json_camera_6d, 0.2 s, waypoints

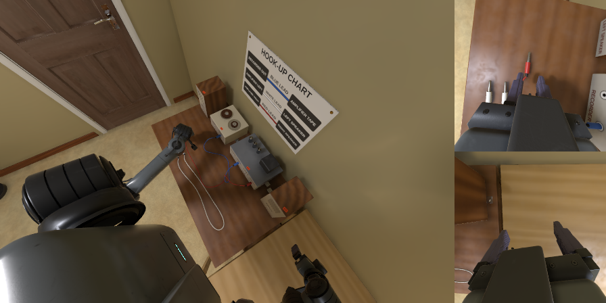R 310 429 601, 26 18 95, 66 68 -31, 94. L -253 -94 913, -23 -2 97, 88 -44 20, 30. Base. Head 49 66. Camera 865, 0 -41 -91
{"right": {"position": [0.310, 0.429, 0.601], "rotation": [0.702, -0.710, -0.057, 0.664, 0.682, -0.307], "gripper": 0.094}, "left": {"position": [-0.253, -0.094, 0.913], "rotation": [-0.421, -0.899, -0.117, 0.878, -0.437, 0.195], "gripper": 0.030}, "base": [0.000, 0.000, 0.000], "head": [0.852, 1.149]}

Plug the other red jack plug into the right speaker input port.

{"right": {"position": [0.310, 0.429, 0.601], "rotation": [0.705, -0.708, -0.049, 0.664, 0.683, -0.304], "gripper": 0.094}, "left": {"position": [-0.263, -0.101, 0.917], "rotation": [-0.452, -0.882, -0.132, 0.855, -0.470, 0.217], "gripper": 0.030}, "base": [0.000, 0.000, 0.000], "head": [0.850, 1.149]}
